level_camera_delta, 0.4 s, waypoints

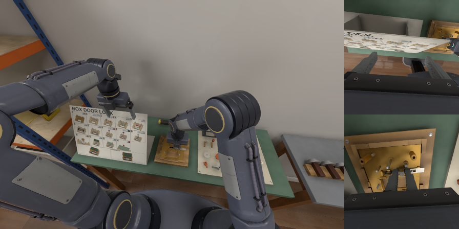R 29 682 359, 0 100 0, 99 0 -14, 16. L -233 437 391, 0 100 0, 99 0 -14, 110. Base. Camera 1589, 0 74 67, 100 0 0

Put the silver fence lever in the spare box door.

R506469497500497500499 L500500500500500500500
